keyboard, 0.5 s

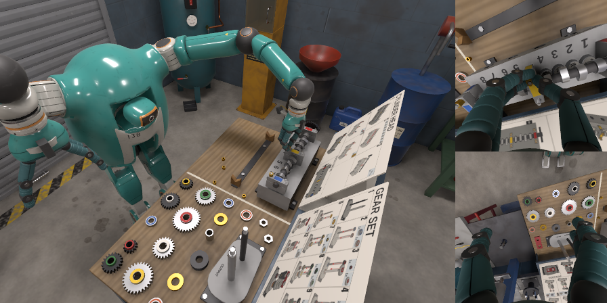R -336 424 347, 0 100 0, 69 0 73, 126, tips 0 -75 146, 12 74 147, -12 74 147. L 234 654 714, -1 100 0, 82 1 57, 0, tips 0 9 145, 12 -2 144, -12 -13 147. Base. Camera 1629, 1 70 72, 100 -1 0

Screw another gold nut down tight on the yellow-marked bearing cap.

L> d7 k1 e62
